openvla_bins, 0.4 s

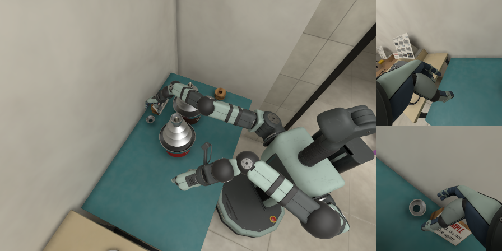R -218 -98 1232, -10 63 77, -89 -40 22, 74, tips 12 -4 104, 20 82 106, 5 82 105, -8 33 55. L -24 186 730, -20 18 96, 90 -37 25, 32, tips 13 -9 105, 13 -69 106, 6 -37 62, -8 -34 55. Base. Camera 1135, 2 -51 -86

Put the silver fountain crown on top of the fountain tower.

112 146 152 123 125 127 232 128 128 128 128 128 128 128 128 128 128 128 128 128 128 128 128 128 128 100 128 128 128 128 128 128 128 128 128 128 128 128 128 128 128
